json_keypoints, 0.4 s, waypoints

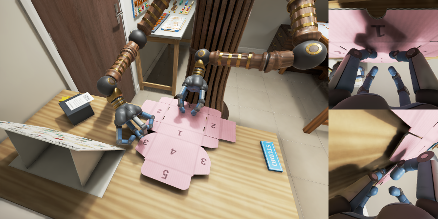R 825 -246 815, 38 67 -64, 32 56 77, 15, tips 0 -1 179, 35 0 132, 0 34 132, -34 0 132. L 627 -84 847, 79 -6 -61, -37 74 -56, 54, tips 0 37 179, 37 0 179, 0 -37 178, -37 0 178. Base. Camera 1153 -66 1396, -66 -18 -73, -26 96 0
{"right": {"points": [779.8, -326.7, 892.0, 819.3, -256.1, 801.7, 830.4, -236.6, 828.6], "thumb": [0.0, -0.5, 179.3], "index": [34.6, 0.4, 132.0], "middle": [0.2, 34.1, 131.8], "ring": [-34.1, 0.2, 132.4]}, "left": {"points": [531.9, -76.4, 919.8, 613.0, -56.1, 826.0, 640.7, -110.9, 867.4], "thumb": [0.0, 37.0, 178.7], "index": [36.7, 0.0, 178.7], "middle": [0.0, -36.6, 178.5], "ring": [-36.5, 0.0, 178.5]}, "base": [0.0, 0.0, 0.000]}

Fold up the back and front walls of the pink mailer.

{"right": {"points": [775.7, -322.9, 890.8, 816.4, -249.2, 803.6, 828.4, -231.8, 830.7], "thumb": [0.0, -0.3, 178.4], "index": [34.7, 0.4, 132.0], "middle": [0.2, 34.2, 131.7], "ring": [-34.2, 0.1, 132.3]}, "left": {"points": [540.0, -82.8, 901.3, 625.0, -64.0, 810.6, 650.6, -119.1, 853.8], "thumb": [0.0, 36.9, 179.1], "index": [37.0, 0.0, 178.8], "middle": [0.0, -36.8, 178.6], "ring": [-36.8, 0.0, 178.6]}, "base": [0.0, 0.1, 0.000]}
